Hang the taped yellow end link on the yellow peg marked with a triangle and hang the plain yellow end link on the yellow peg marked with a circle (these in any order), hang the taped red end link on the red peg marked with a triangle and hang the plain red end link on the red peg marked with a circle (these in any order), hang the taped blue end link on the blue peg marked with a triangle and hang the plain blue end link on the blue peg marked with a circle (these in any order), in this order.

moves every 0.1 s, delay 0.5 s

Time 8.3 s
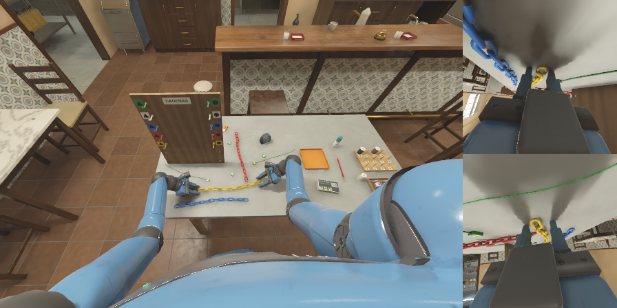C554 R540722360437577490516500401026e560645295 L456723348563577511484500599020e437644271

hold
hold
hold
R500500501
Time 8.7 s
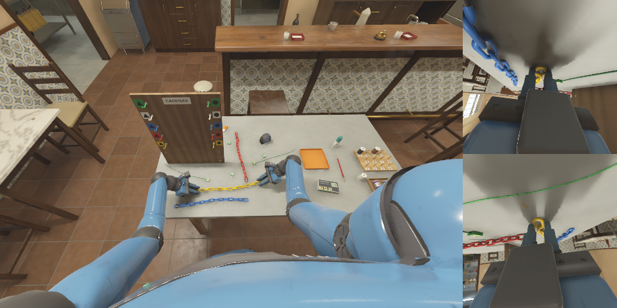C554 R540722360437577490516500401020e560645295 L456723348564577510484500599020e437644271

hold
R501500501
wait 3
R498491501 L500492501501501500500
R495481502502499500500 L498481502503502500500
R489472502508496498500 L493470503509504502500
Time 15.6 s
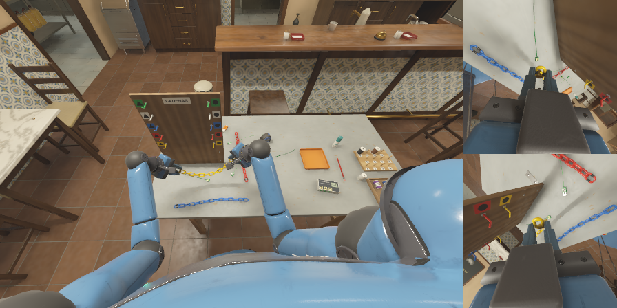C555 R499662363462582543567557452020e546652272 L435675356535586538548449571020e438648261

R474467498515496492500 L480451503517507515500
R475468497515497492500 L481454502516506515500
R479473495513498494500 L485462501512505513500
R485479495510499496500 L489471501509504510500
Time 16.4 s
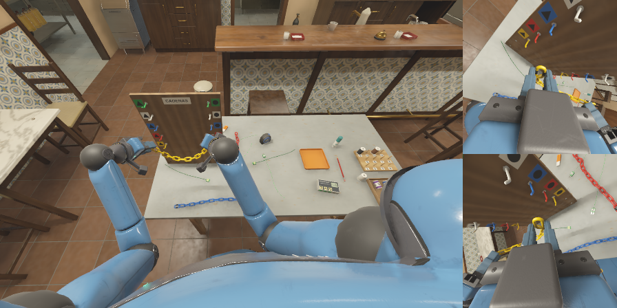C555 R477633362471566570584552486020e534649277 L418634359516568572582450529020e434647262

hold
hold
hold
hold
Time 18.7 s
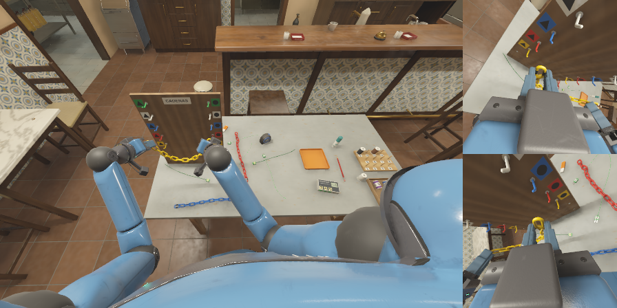C555 R476647367472563573586550489020e538651273 L417646366514565574585453525020e435649259

R501523518 L500524518
R500513517 L500515517
R500507516 L500508515
R500504513 L500506512
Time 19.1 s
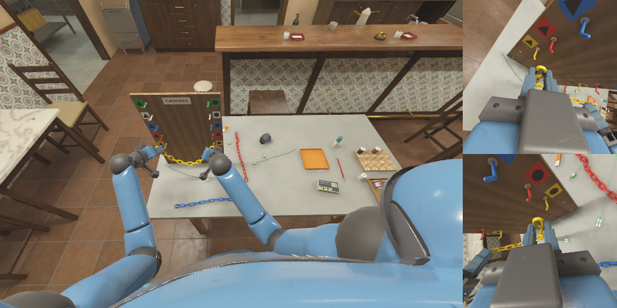C555 R476666373472563573585551489020e541651271 L417664373514565574585453525020e437649258

R500505509 L499505509
R499506507 L500506507
R499506507 L500506507
R500505508 L501506508
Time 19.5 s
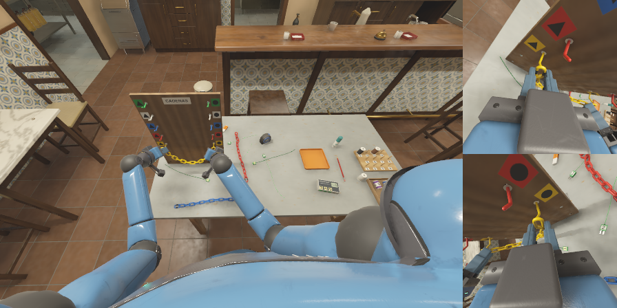C555 R476676382472563573585551489020e539650275 L417674381514565574585453525020e436647263

R499504508 L501504508
R499502505 L501501505
hold
hold
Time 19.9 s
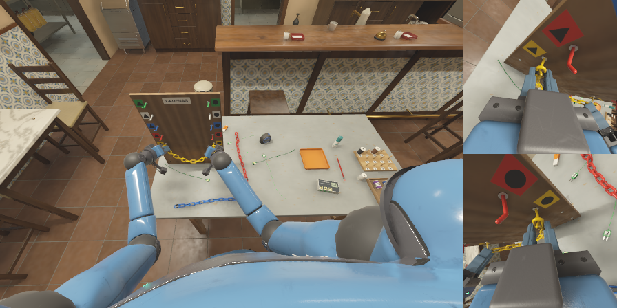C555 R476679386472563573585551489020e538650278 L417677385514565574585453525020e435646266

hold
hold
L500500500
hold
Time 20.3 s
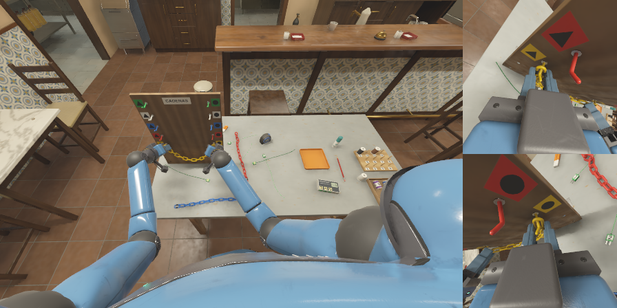C555 R475680388472562573585551490020e537649279 L418678387514565574585453525020e435645268

hold
hold
R500501500499500500520 L500500500500500500520
hold
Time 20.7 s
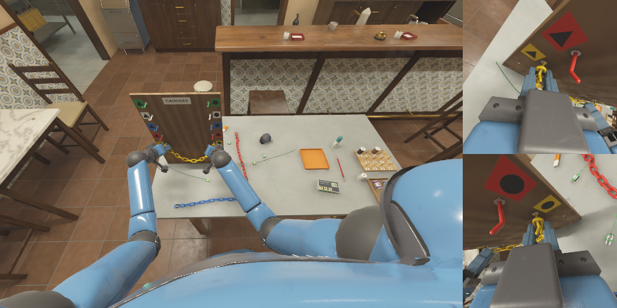C555 R475680388472562573585551489020e537649279 L418678387514565574585453525020e435645268

hold
hold
hold
hold
hold
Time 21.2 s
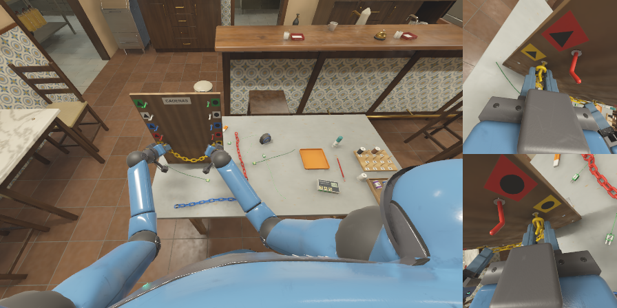C554 R475680388472563573585551489021e537649280 L417678387514565574585453525020e435645268

hold
R500499500
hold
R500499499
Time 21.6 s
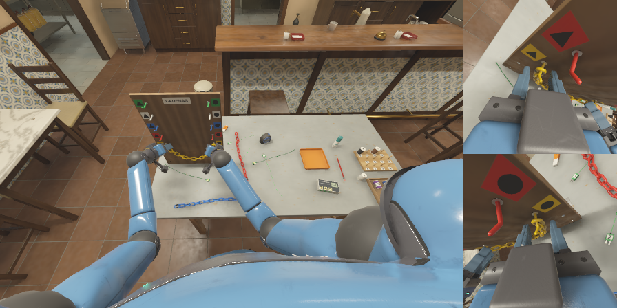C555 R475680388472563572585551489040e537649279 L417678387514565574585453525040e435645268

hold
hold
hold
hold
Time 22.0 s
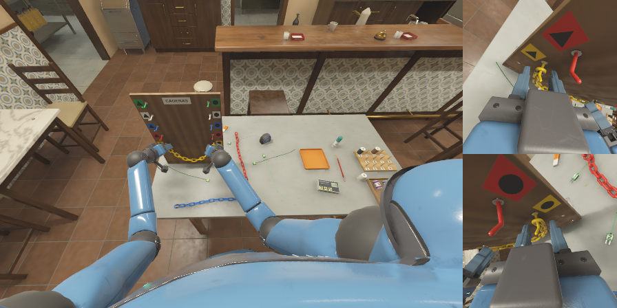C555 R475680388472563572585551489040e537649280 L417678387514565574585453525040e435645268

hold
hold
hold
hold
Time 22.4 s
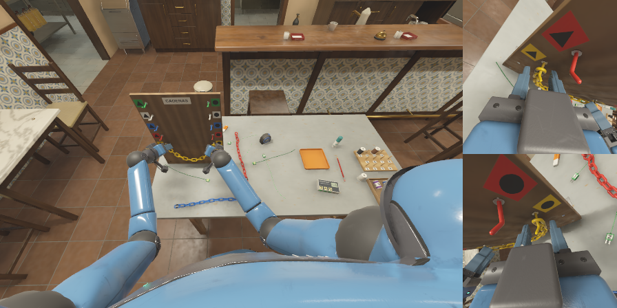C555 R475680388472563572585551489040e537649280 L417678387514565574585453525040e435645268

hold
hold
hold
R500499499500500500538 L500499498500500500537
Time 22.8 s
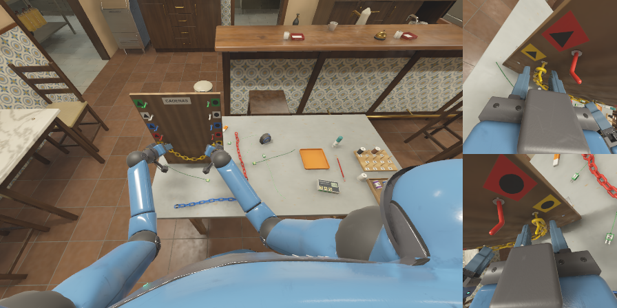C555 R475680388472563572585551489040e537649279 L417678387514565574585453525040e435645268

R500498492 L500497491
R501496483501500500500 L501496483
R504495477 L504496477501503503500
R510495474501501501500 L507495475502507507500
R520497477500502504500 L515497478504516516500
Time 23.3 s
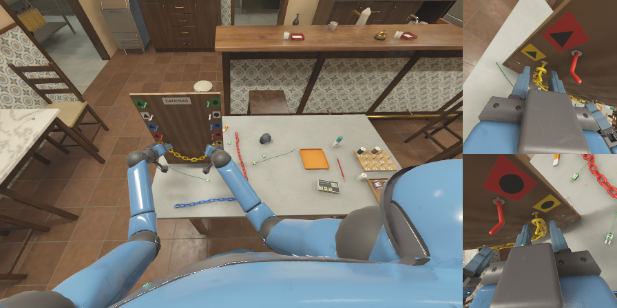C555 R475680388472563572585551489040e537649279 L417678387514565574585453525040e435646268

R530498482499503507500 L523499483507524525500
R535497486498505508500 L529501486507528530500
R537496488497507508500 L531501487507530532500
R535494491496509508500 L533501486507531533500
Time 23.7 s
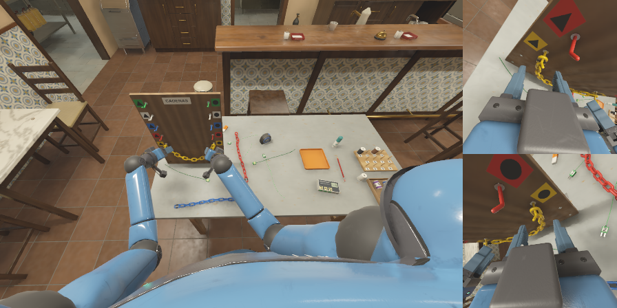C555 R478678379472562573585552489068e541651272 L419677378515565575588457520071e437649259

R532493495496510507500 L534500484506531534500
R529494500496510505500 L534500484505531534500
R527496505495509502500 L535500483505530533500
R524498512494507499500 L536500483505530533500
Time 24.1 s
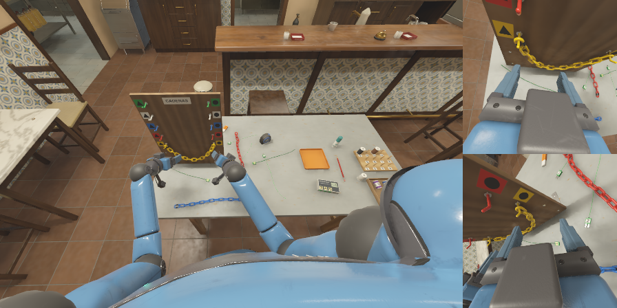C555 R492677372470561573577561481078e550653260 L431677371517564575598499478077e441651251

R520500518493505496500 L536500483505531534500
R516501524492501493500 L536501482505531534500
R513501529492498490500 L536501481505531533500
R511501533492494488500 L537500481505531532500
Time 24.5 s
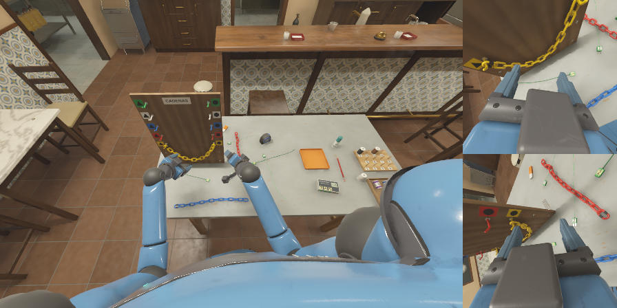C554 R506674371476564573569565466078e552653257 L447677364517567572564547440077e445652244

R508499537491491486500 L537500481505531532500
R506495539491489485500 L536500482506532532500
R506492540491487485500 L536501482505533531500
R505490539491487485500 L537500482504533531500
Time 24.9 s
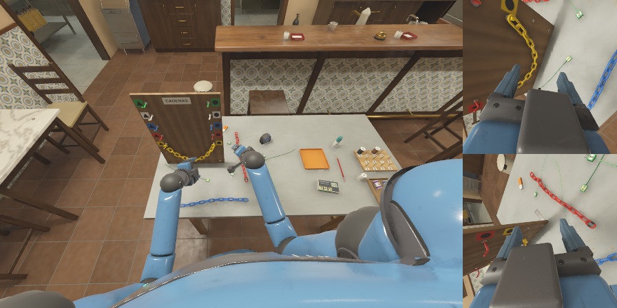C555 R513675382484574566574553458078e547652270 L463677356514571569499570429077e447653237

R505489538491489485500 L537500483504533531500
R507489535492494486500 L537500484503533531500
R508490530494499488500 L536500485502532530500
R507493522496503491500 L530499488501526524500
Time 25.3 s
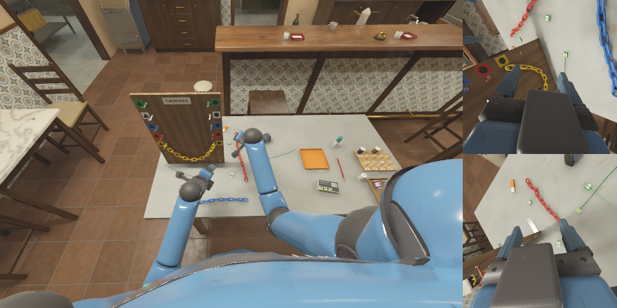C555 R517673399492584553589529466078e542645294 L479677347513572568434558452077e446653233

R506495514498505494500 L522498491500519518500
R503497507500504497500 L512499495499511510500
hold
hold
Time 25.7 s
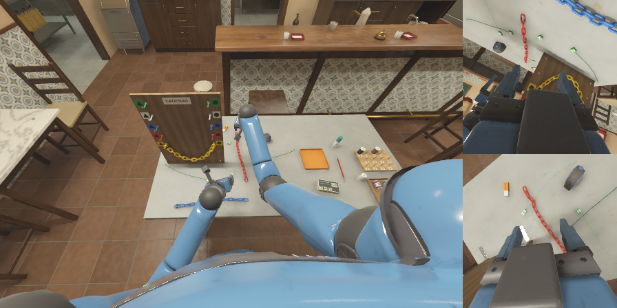C555 R520669415506591542596506474078e536632314 L496677340511575566402517497077e448653236

hold
hold
B501495504
B502485511
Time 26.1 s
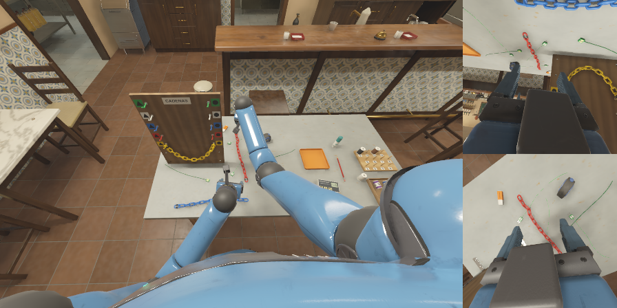C555 R521668419513591540595500469078e534627319 L502677338510577563401500515077e450653238

B504475518
B505466524
B507458530
B508451536
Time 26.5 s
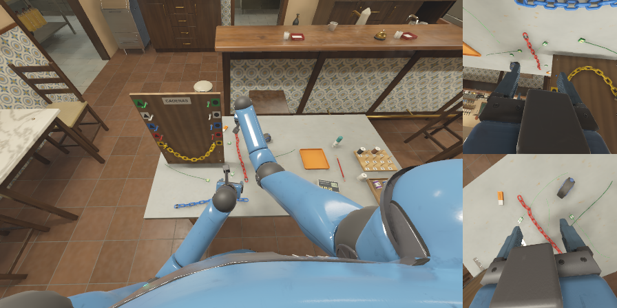C554 R521668419513591540595500469078e535627319 L502677338510577563401501515077e450653239

B509446540
B510443542
B511441543
B510441543
